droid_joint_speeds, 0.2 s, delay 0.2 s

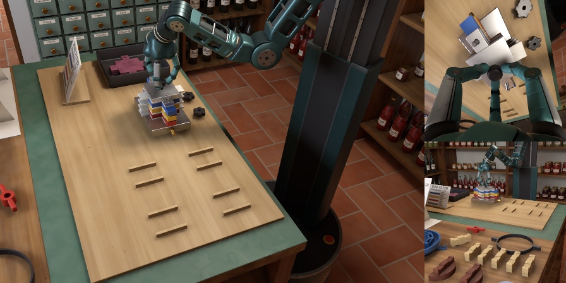R joints 37 21 100 -26 -89 -143, 409 -308 151, 0 0 -100, -16 99 0, 27, tips 0 -22 152, 18 11 152, -19 11 152. Torso joints 792. Base. Camera 1082 557 856, -55 -52 -65, -72 69 6

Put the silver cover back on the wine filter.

[0.00, 0.00, 0.01, 0.00, 0.00, 0.00, 0.71, 0.000, -0.029, 0.005, 0.022, 0.014, 0.004, -0.028, 0.014, 0.000, 0.000, 0.000, 0.000, 0.00]
